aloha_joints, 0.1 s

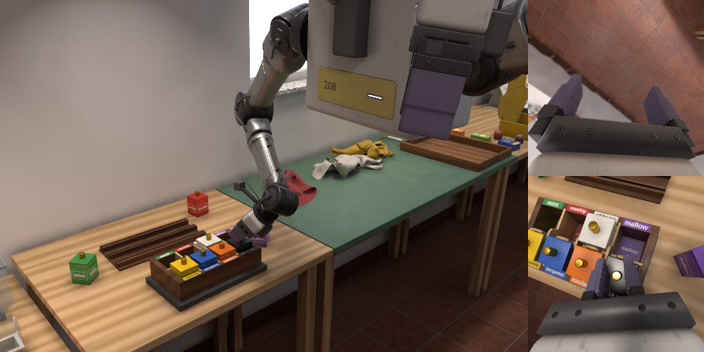R joints -18 52 -62 116 -29 -95 -45, 139 -357 117, 38 -61 -69, -85 -53 0, 24. L joints -9 119 19 113 -65 77 -22, 428 420 669, 19 -2 -98, -77 -62 -13, 94. Torso joints 581. Camera 797 691 785, -54 -76 -37, -81 58 0
[-0.154, 2.070, 0.337, 1.968, -1.129, 1.343, -0.381, 1.00, -0.310, 0.900, -1.074, 2.032, -0.507, -1.650, -0.781, 0.25, 0.581]

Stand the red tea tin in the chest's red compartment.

[-0.154, 2.070, 0.337, 1.968, -1.129, 1.343, -0.381, 1.00, -0.314, 0.906, -1.074, 2.050, -0.508, -1.662, -0.785, 0.25, 0.582]
